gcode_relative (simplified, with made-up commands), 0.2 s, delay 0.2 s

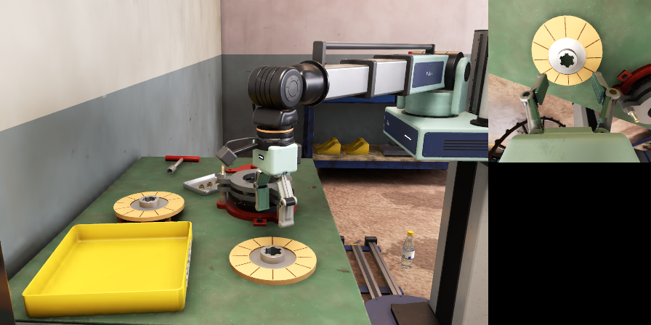R 533 607 94, 0 0 -100, 50 -87 0, 72. Base. Camera 545 1320 401, 6 -96 -28, -100 -6 0

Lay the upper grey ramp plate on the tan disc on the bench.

G91 G1 X-2.9 Y-41.2 Z13.5
